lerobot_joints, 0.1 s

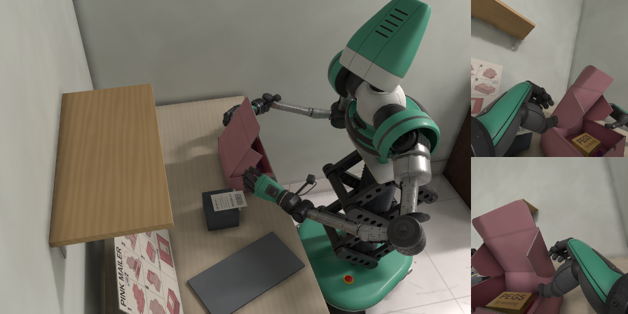R joints -3 14 22 111 106 -49 -36, 498 -239 117, 46 82 -33, 74 -15 66, 62, tips 13 8 124, 21 85 125, 4 85 125, -12 86 122, -27 87 109. L joints 54 64 -72 114 60 21 48, 503 53 147, 19 -93 -32, -78 5 -62, 22, tips 15 -29 125, 21 -66 125, 4 -67 125, -13 -69 121, -27 -69 109. Torso joints 199. Base. Camera 830 1180 1285, -16 -72 -67, -98 22 0
{"right_j1.pos": -2.6, "right_j2.pos": 14.0, "right_j3.pos": 21.6, "right_j4.pos": 111.5, "right_j5.pos": 106.4, "right_j6.pos": -49.0, "right_j7.pos": -35.5, "right_grip.pos": 65, "right_thumb_x.pos": 13.4, "right_thumb_y.pos": 7.9, "right_thumb_z.pos": 124.3, "right_index_x.pos": 20.9, "right_index_y.pos": 85.4, "right_index_z.pos": 125.5, "right_middle_x.pos": 4.2, "right_middle_y.pos": 84.9, "right_middle_z.pos": 125.4, "right_ring_x.pos": -12.3, "right_ring_y.pos": 85.9, "right_ring_z.pos": 121.9, "right_little_x.pos": -27.4, "right_little_y.pos": 86.7, "right_little_z.pos": 109.1, "left_j1.pos": 53.8, "left_j2.pos": 63.9, "left_j3.pos": -72.4, "left_j4.pos": 114.1, "left_j5.pos": 59.9, "left_j6.pos": 21.3, "left_j7.pos": 47.9, "left_grip.pos": 23, "left_thumb_x.pos": 15.1, "left_thumb_y.pos": -29.5, "left_thumb_z.pos": 124.6, "left_index_x.pos": 20.7, "left_index_y.pos": -66.2, "left_index_z.pos": 125.0, "left_middle_x.pos": 3.9, "left_middle_y.pos": -67.4, "left_middle_z.pos": 125.2, "left_ring_x.pos": -12.8, "left_ring_y.pos": -69.0, "left_ring_z.pos": 121.3, "left_little_x.pos": -27.2, "left_little_y.pos": -69.1, "left_little_z.pos": 109.3, "t1.pos": 199.1, "forward.pos": 0.0, "left.pos": 0.0, "turn_left.pos": 0.0}

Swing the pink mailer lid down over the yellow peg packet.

{"right_j1.pos": -1.8, "right_j2.pos": 21.2, "right_j3.pos": 19.7, "right_j4.pos": 112.0, "right_j5.pos": 101.2, "right_j6.pos": -46.8, "right_j7.pos": -22.5, "right_grip.pos": 100, "right_thumb_x.pos": 7.1, "right_thumb_y.pos": -26.7, "right_thumb_z.pos": 115.8, "right_index_x.pos": 20.9, "right_index_y.pos": 101.4, "right_index_z.pos": 125.0, "right_middle_x.pos": 4.2, "right_middle_y.pos": 101.5, "right_middle_z.pos": 125.4, "right_ring_x.pos": -12.4, "right_ring_y.pos": 101.9, "right_ring_z.pos": 121.9, "right_little_x.pos": -27.4, "right_little_y.pos": 99.1, "right_little_z.pos": 105.5, "left_j1.pos": 51.8, "left_j2.pos": 68.3, "left_j3.pos": -62.5, "left_j4.pos": 122.2, "left_j5.pos": 70.9, "left_j6.pos": 4.6, "left_j7.pos": 41.2, "left_grip.pos": 15, "left_thumb_x.pos": 15.1, "left_thumb_y.pos": -34.1, "left_thumb_z.pos": 124.5, "left_index_x.pos": 20.7, "left_index_y.pos": -62.1, "left_index_z.pos": 125.0, "left_middle_x.pos": 3.9, "left_middle_y.pos": -62.6, "left_middle_z.pos": 125.2, "left_ring_x.pos": -12.8, "left_ring_y.pos": -65.2, "left_ring_z.pos": 121.3, "left_little_x.pos": -27.2, "left_little_y.pos": -64.2, "left_little_z.pos": 109.3, "t1.pos": 198.8, "forward.pos": -0.2, "left.pos": -0.2, "turn_left.pos": 0.0}
